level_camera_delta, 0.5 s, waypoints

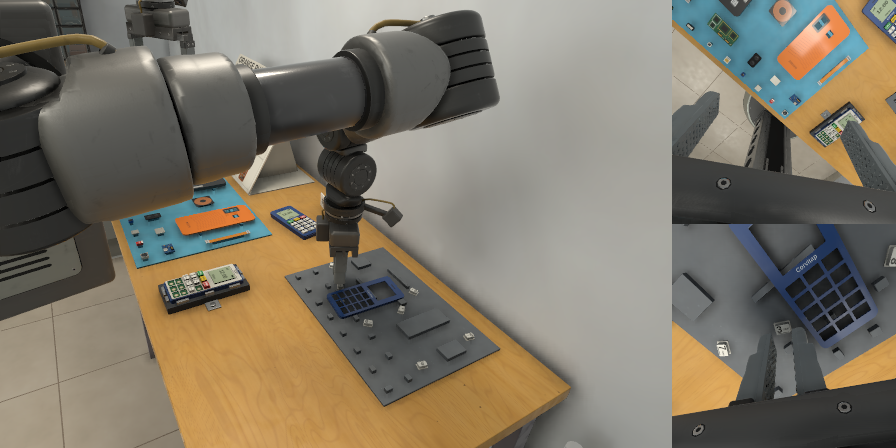R 32 497 669, 0 100 1, 6 1 -100, 16. L -312 212 878, 0 100 0, 89 0 -45, 110. Base. Camera 1384, 3 51 86, 100 -5 0

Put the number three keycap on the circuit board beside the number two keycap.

R497516501 L500500500 B501500500
